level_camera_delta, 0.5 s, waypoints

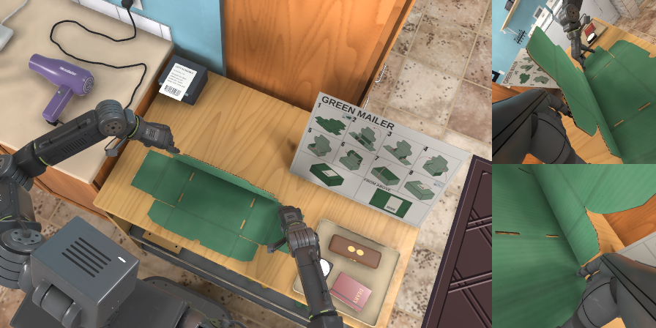R 133 1440 357, 0 100 0, -18 0 98, 61, tips 13 -11 103, 13 89 104, 5 36 62, -8 34 55, -18 33 50. L -207 1279 530, 8 98 16, -97 4 22, 56, tips 12 10 103, 14 -80 106, 5 -37 62, -8 -34 56, -18 -33 50. Base. Camera 2230, 2 94 35, 100 -2 0

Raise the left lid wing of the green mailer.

R500508499500500500485t501506502i501504498m500500500r500500500l501500500 L548508588498456493504t500500500i499491498m500500500r500499500l501500500 B500500500
